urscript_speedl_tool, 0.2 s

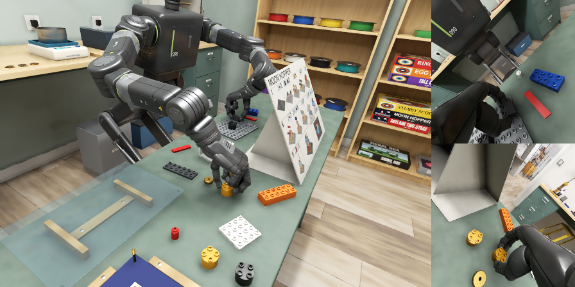R 62 391 492, 0 100 0, 98 0 -21, 24, tips 15 25 124, 24 64 125, 6 65 125, -10 43 56, -22 42 51. L 117 388 934, -1 100 -1, 74 0 -67, 28, tips 16 -26 124, 24 -70 125, 7 -69 125, -10 -43 56, -22 -42 51. Base. Camera 1173, 4 49 87, 100 -8 0

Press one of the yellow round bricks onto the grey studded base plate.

speedl(in_tool([0.000, 0.000, 0.000, 0.00, 0.00, 0.00]), a=5) # right
rq_move(229) # right
set_thumb([0.000, 0.000, 0.000]) # right
set_index([0.000, 0.000, 0.000]) # right
set_middle([0.000, 0.000, 0.000]) # right
set_ring([0.000, 0.000, 0.000]) # right
set_little([0.000, 0.000, 0.000]) # right
speedl(in_tool([0.001, 0.000, -0.043, -0.01, 0.06, 0.01]), a=5) # left
rq_move(175) # left
set_thumb([-0.001, 0.008, 0.001]) # left
set_index([0.000, -0.014, 0.002]) # left
set_middle([-0.001, -0.014, 0.002]) # left
set_ring([0.000, 0.000, 0.000]) # left
set_little([0.000, 0.000, 0.000]) # left
set_base([0.000, 0.000, 0.00])
